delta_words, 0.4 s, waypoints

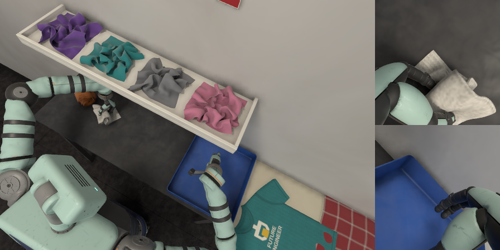R 208 871 252, 4 100 8, 46 -9 89, 68, tips 12 -1 105, 18 79 105, 3 79 105. L -321 924 507, -57 67 -48, -52 -74 -42, 20, tips 13 -23 104, 18 -55 105, 4 -56 105. Base. Camera 1776, 10 89 45, 99 -12 0

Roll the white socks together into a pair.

R right 0t500500500i500500500m500500500 L right 4 down 1 away 3 tipnear 4 ccw 1 tipleft 5 close 15t500496499i500503499m500501499 B500500500
